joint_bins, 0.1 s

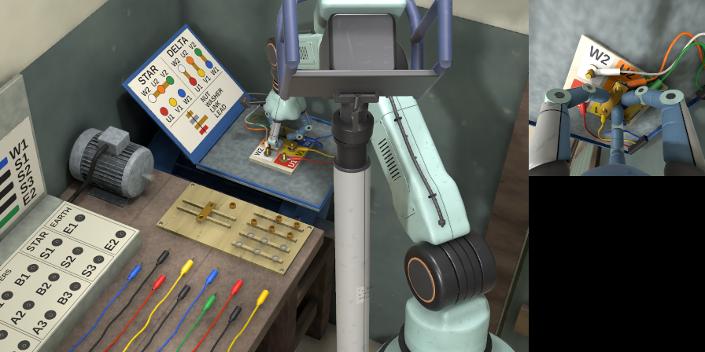R joints -4 38 74 0 57 52, 581 45 26, 1 1 -100, 67 -74 0, 18, tips 0 -20 133, 12 9 131, -13 9 131. Torso joints 166. Base. Camera -847 685 1344, 68 -28 -67, -37 -93 2

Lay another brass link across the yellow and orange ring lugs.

128 128 128 128 128 128 6 128 128 128 128 128 128 128 128 128 128 128 128 128
